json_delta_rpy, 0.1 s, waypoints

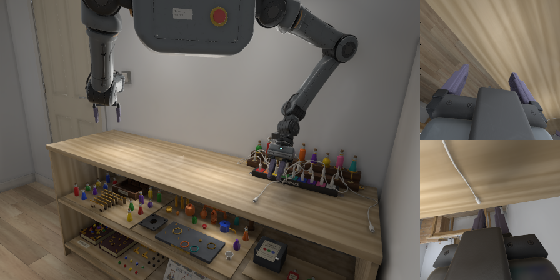R 7 -320 89, -43 42 -80, -69 -73 -1, 23. L 544 347 206, 0 0 -100, 0 -100 0, 94. Base. Camera -800 120 479, 94 -22 -28, -21 -98 3

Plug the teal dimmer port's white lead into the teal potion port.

{"right": {"position": {"x": -7.1, "y": 44.2, "z": -18.5}, "rotation": {"roll": 6.3, "pitch": 6.8, "yaw": -0.2}}, "left": {"position": {"x": 0.1, "y": 0.2, "z": 0.0}}, "base": {"forward": -0.1, "left": 0.0, "turn_left": 0.0}}
